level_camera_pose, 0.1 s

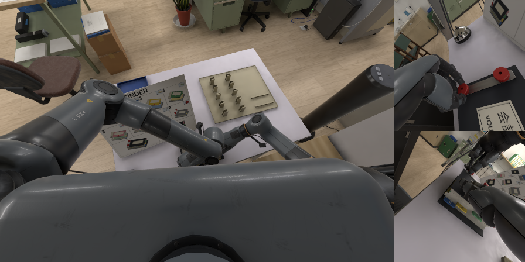R 137 773 228, -24 97 -4, -92 -24 -31, 28, tips 58 103 74, 33 143 96, 6 153 101, -22 143 98. L -41 715 140, 0 100 -1, 86 1 51, 11, tips 15 -36 123, 26 -69 124, 6 -57 122, -14 -43 56. Base. Head -4 68. Camera 1499, 0 93 38, 100 0 0
R534693307476597496408476469028t500500500i500500500m500500500r500500500 L490679285500600499586501551011t500500500i500500500m500500500r500500500 B500500500 E500500

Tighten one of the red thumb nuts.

R535696307483598497407483469013i500498503m499475520r500501499 L489679286499600499586501551012t499501500i500499500m500498500
